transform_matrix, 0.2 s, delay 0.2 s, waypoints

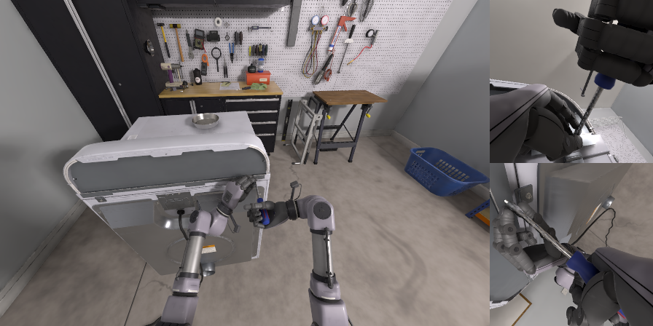R 565 0 929, -5 92 38, 10 38 -92, 0, tips 4 31 122, 20 31 83, 5 33 82, -10 30 78, -25 30 73. L 699 -34 904, 70 -71 -4, -3 3 -100, 7, tips 16 -37 124, 22 -62 125, 5 -55 126, -11 -37 59, -27 -36 54. Base. Head 0 40. Camera 245 0 1385, 77 0 -64, 0 -100 0
right matrix: 0.993 0.104 -0.053 0.565 0.009 0.385 0.923 0.000 0.116 -0.917 0.381 0.929; gripper: 0.000; thumb: 0.004 0.031 0.122; index: 0.020 0.031 0.083; middle: 0.005 0.033 0.082; ring: -0.010 0.030 0.078; little: -0.025 0.030 0.073
left matrix: -0.714 -0.026 0.700 0.699 -0.700 0.025 -0.713 -0.034 0.000 -0.999 -0.036 0.904; gripper: 0.007; thumb: 0.016 -0.037 0.124; index: 0.022 -0.062 0.125; middle: 0.005 -0.055 0.126; ring: -0.011 -0.037 0.059; little: -0.027 -0.036 0.054
base: 0.000 0.000 0.000
head: 0.001 0.698

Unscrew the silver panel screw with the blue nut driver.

right matrix: 0.996 0.085 -0.037 0.566 0.008 0.319 0.948 -0.003 0.093 -0.944 0.317 0.927; middle: 0.005 0.034 0.082; little: -0.025 0.030 0.072
left matrix: -0.721 -0.019 0.693 0.700 -0.693 0.025 -0.721 -0.034 -0.003 -1.000 -0.031 0.905; gripper: 0.000; thumb: 0.016 -0.042 0.123; middle: 0.005 -0.053 0.124; ring: -0.011 -0.036 0.060; little: -0.027 -0.035 0.055
base: 0.000 0.000 0.001
